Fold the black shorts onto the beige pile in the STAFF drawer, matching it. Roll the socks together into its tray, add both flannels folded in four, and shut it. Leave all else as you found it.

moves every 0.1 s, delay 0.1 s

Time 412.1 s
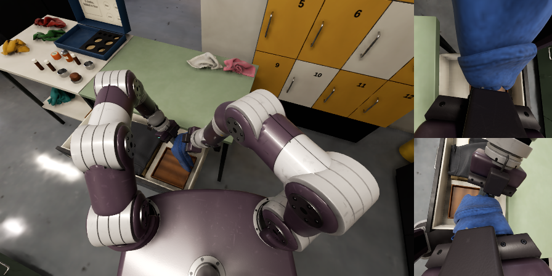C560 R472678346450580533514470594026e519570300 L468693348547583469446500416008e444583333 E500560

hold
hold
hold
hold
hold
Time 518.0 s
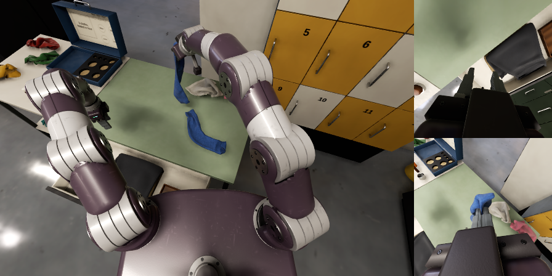C560 R471623423470567568581481555004e517566322 L383682373501600500532500405040e412580326 E500560

hold
hold
hold
hold
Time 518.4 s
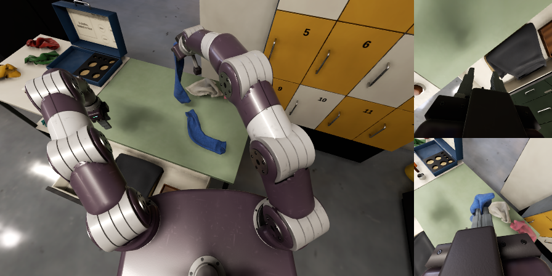C560 R471623423470567568581481555004e517566322 L383682373501600500532500405040e412580326 E500560

hold
hold
hold
hold
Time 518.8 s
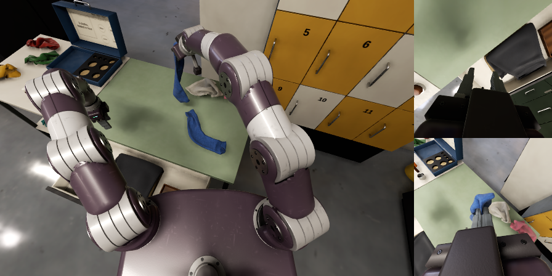C560 R471623423470567568581481555004e517566322 L383682373501600500532500405040e412580326 E500560

hold
hold
hold
hold
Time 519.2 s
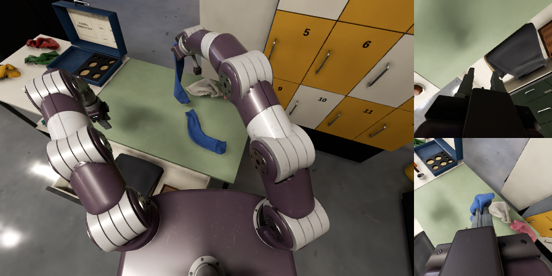C560 R471623423470567568581481555004e517566322 L383682373501600500532500405040e412580326 E500560

hold
hold
hold
hold
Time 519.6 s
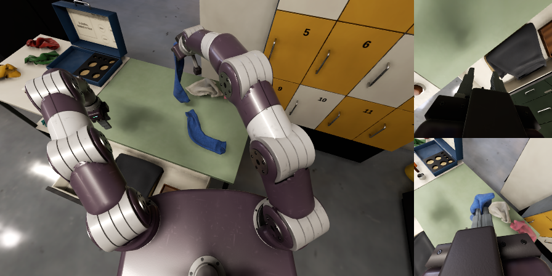C560 R471623423470567568581481555004e517566322 L383682373501600500532500405040e412580326 E500560

R502508496500497497500
R503517494500495495500
R504520493500495494500
R504520493499495494500
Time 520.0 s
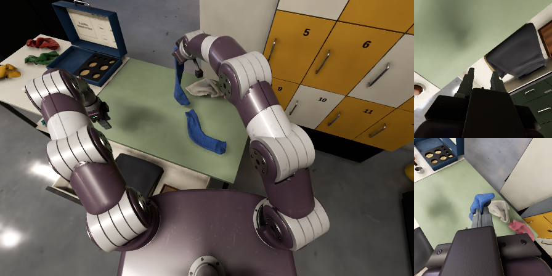C560 R472628421470569566578477559004e517567322 L383682373501600500532500405040e412580326 E500560

R504520493499495494500
R504520492500494493500
R506519487499492492500
R508517482498491491500
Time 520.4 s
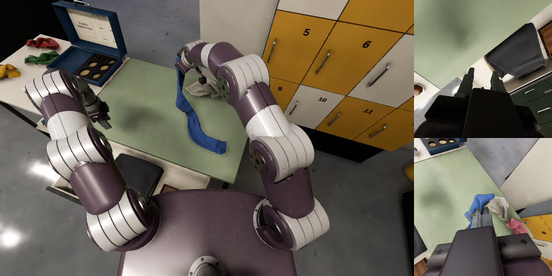C560 R473637418472572563569470566004e517569323 L383682373501600500532500405040e412580326 E500560

R509516479498490490500
R508516479498489489500
R508517479498489489500
R508517480498489490500
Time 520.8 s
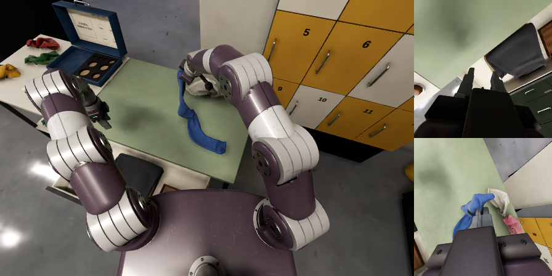C560 R476645410474578557553462576004e517567322 L383682373501600500532500405040e412580326 E500560

R509517482498488490500
R509516485498488491500
R509517486498487492500
R509517486497486491500
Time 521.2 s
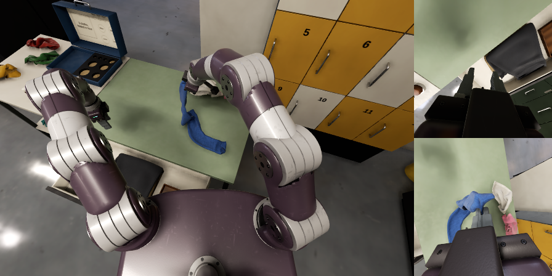C560 R480653403476583550532458585004e518566321 L383682373501600500532500405040e412580326 E500560

R509516486498486491500
R509516487498487492500
R510517486498487492500
R510517486498487491500
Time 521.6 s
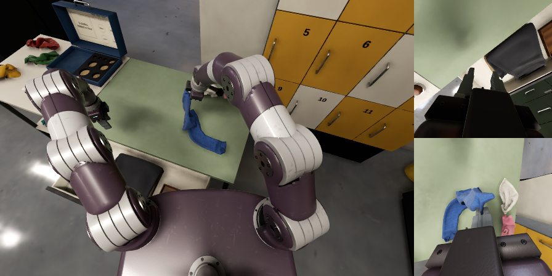C560 R483661397478588542508459591004e519568322 L383682373501600500532500405040e412580326 E500560

R510516487498487491500
R509516486498486491500
R509516486498486491500
R510517486497487492500
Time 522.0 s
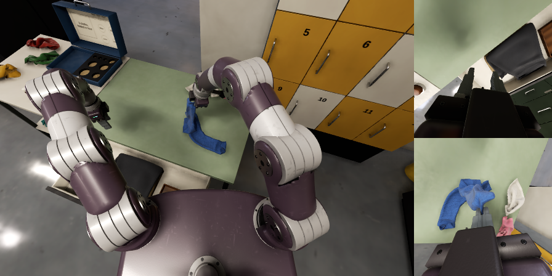C560 R487669391482592535483463591004e519570323 L383682373501600500532500405040e412580326 E500560

R510517487497487492500
R509515488498487492500
R506508492499492495500
hold
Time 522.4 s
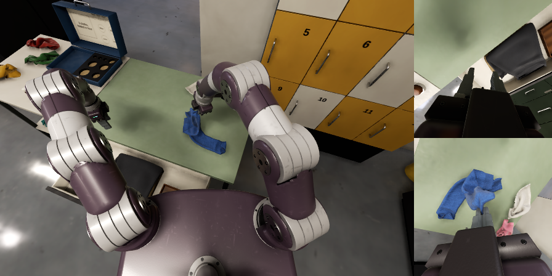C560 R490676386487595528462469587004e518573324 L383682373501600500532500405040e412580326 E500560

R501499498
hold
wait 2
R502499499
hold
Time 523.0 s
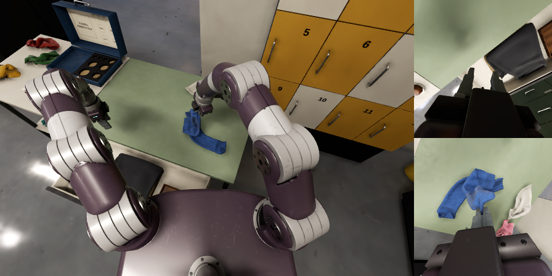C560 R490676386487595528461469587004e518573324 L383682373501600500532500405040e412580326 E500560

R502499499
hold
hold
R508505495499493498500
R515512491498487495500
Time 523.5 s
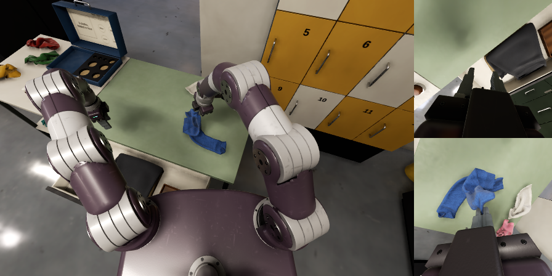C560 R491676386487595528461469587004e518573324 L383682373501600500532500405040e412580326 E500560

R517514489497486495500
R518514489496486495500
R518514489496485495500
R517514489497485495500
